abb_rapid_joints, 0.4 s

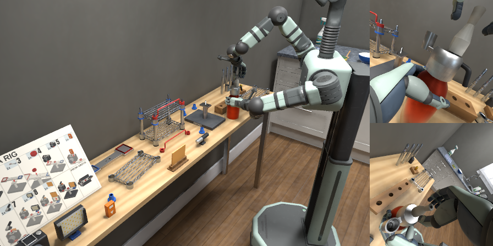R joints 143 -9 12 102 52 -54 94, 440 -262 259, 2 -1 -100, -48 -88 0, 39, tips 13 13 104, 17 65 105, 3 64 106, -11 65 102. L joints 66 -8 57 79 -34 46 -23, 449 -267 120, 13 -95 -27, -99 -14 -1, 70, tips 14 2 105, 17 -82 106, 2 -79 107, -10 -81 104. Torso joints 837. Base. Camera 428 1490 914, 16 -86 -49, -98 -18 1
T_ROB_R: MoveAbsJ [142.8,-8.6,11.8,102.4,51.7,-54.4,94.5], vmax, fine, tool0;
T_ROB_R: g_MoveTo 38.8;
T_ROB_R: Set_thumb [12.5,13.3,104.5];
T_ROB_R: Set_index [17.4,65.0,105.2];
T_ROB_R: Set_middle [2.8,64.4,105.6];
T_ROB_R: Set_ring [-10.5,64.8,102.4];
T_ROB_L: MoveAbsJ [66.3,-7.7,56.8,79.1,-34.5,45.7,-23.4], vmax, fine, tool0;
T_ROB_L: g_MoveTo 70.0;
T_ROB_L: Set_thumb [13.7,2.2,105.0];
T_ROB_L: Set_index [16.9,-82.3,106.2];
T_ROB_L: Set_middle [2.4,-78.5,107.0];
T_ROB_L: Set_ring [-10.1,-81.1,103.5];
Set_torso [837.1];
Set_base [0.0,0.0,0.0];

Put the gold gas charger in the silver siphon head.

T_ROB_R: MoveAbsJ [149.7,-5.7,6.0,108.6,48.5,-46.0,81.8], vmax, fine, tool0;
T_ROB_R: g_MoveTo 39.0;
T_ROB_R: Set_thumb [12.6,13.6,104.5];
T_ROB_R: Set_index [17.3,65.5,104.9];
T_ROB_R: Set_middle [2.8,64.0,105.2];
T_ROB_R: Set_ring [-10.5,64.2,102.4];
T_ROB_L: MoveAbsJ [66.3,-7.7,56.9,78.8,-34.2,45.5,-23.1], vmax, fine, tool0;
T_ROB_L: g_MoveTo 55.1;
T_ROB_L: Set_thumb [12.3,-33.8,104.0];
T_ROB_L: Set_index [16.4,-66.9,107.5];
T_ROB_L: Set_middle [2.9,-63.6,105.8];
T_ROB_L: Set_ring [-9.6,-70.6,104.2];
Set_base [0.0,-0.1,0.0];
